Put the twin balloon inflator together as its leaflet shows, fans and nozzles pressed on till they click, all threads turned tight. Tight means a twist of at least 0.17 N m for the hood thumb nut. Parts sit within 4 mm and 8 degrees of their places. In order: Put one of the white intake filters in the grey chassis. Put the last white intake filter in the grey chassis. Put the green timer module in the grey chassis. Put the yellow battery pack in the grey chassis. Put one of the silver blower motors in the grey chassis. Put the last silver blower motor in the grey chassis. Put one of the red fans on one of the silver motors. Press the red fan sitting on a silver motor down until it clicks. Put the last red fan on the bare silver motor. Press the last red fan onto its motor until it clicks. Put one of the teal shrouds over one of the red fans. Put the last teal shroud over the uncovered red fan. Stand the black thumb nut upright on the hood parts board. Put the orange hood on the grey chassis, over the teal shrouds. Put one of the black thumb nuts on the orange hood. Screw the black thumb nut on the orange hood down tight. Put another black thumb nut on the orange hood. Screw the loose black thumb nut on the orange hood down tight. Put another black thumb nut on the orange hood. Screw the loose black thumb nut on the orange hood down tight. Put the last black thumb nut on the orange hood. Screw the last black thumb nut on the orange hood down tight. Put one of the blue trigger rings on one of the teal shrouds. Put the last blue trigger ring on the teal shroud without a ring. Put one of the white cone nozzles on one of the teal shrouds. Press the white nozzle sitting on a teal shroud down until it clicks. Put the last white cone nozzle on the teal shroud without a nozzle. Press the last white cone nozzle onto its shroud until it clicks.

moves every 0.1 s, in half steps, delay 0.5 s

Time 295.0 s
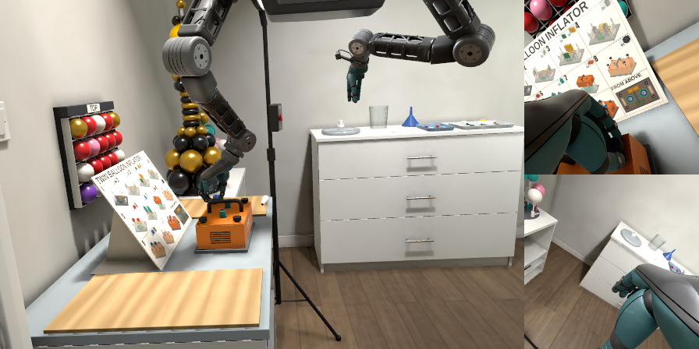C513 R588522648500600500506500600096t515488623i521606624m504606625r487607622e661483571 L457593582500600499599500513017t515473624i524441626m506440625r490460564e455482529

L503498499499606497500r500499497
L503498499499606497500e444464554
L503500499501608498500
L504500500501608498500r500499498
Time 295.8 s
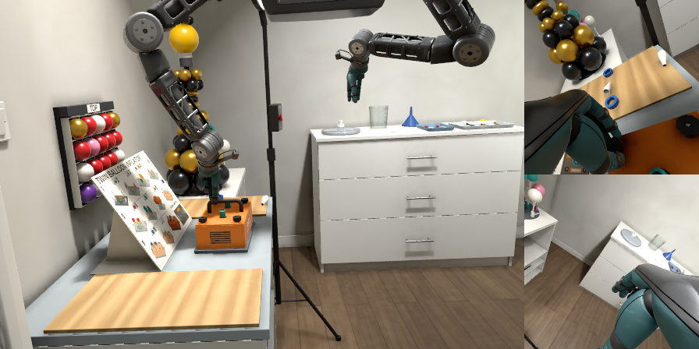C513 R587522648500600500506500600096t515488623i521606624m504606625r487607622e661483571 L458593583500600500511500401017t516473624i524441626m506440625r490459557e424465544

L499498497500570500500
L499498497500534500500
Lt499488497i499507498r500499500
Lt499487497m500506498
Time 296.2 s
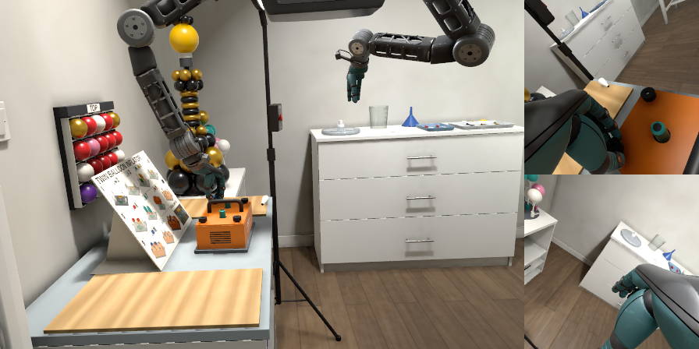C513 R587522648500600500506500600096t515488623i521606624m504606625r487607622e661483571 L458593583500600500439500421017t516473624i524441626m506440625r490458556e416460557

Lt500486496i498509497m500507497
L500500500t500493499i499504499m500504499
Lt501501500i499500500m500501500r500501500
Lt501503500i500498500m500498500
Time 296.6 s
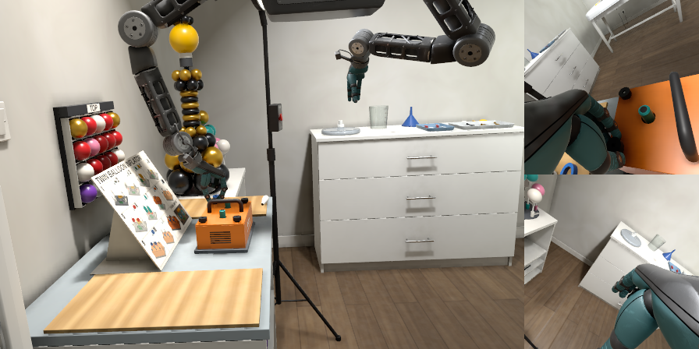C513 R588522648500600500506500600096t515488623i521606624m504606625r487607622e661483571 L459593583500600500413500451017t516472624i524441626m506440625r490458556e414458569

Lt500504500i500496500m500496500
Lt500506499i500489499m500492499r500501502
Lt500502500m500492499r500501505
Li500494500m500495500r500501508
Lt500498500i500499500m500499500r500501506
